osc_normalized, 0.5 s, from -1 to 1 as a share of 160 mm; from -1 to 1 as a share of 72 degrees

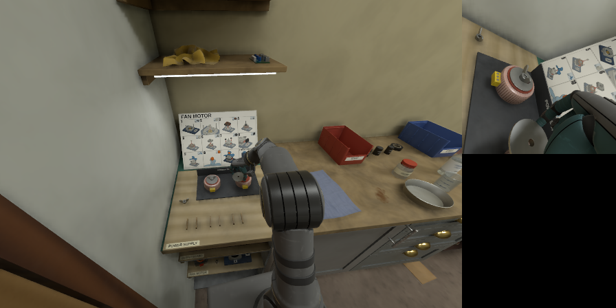R 517 10 99, 1 -2 -100, 74 67 -1, 34, tips 13 7 104, 13 70 105, 5 38 52. Base. Camera 24 142 625, 77 -15 -62, -20 -98 0

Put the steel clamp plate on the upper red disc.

[0.116, -0.140, -0.049, 0.014, 0.005, -0.067, 0.52, 0.000, 0.000, 0.000, 0.000, 0.000, 0.000, 0.000, 0.000, 0.000, 0.000, 0.000, 0.000]
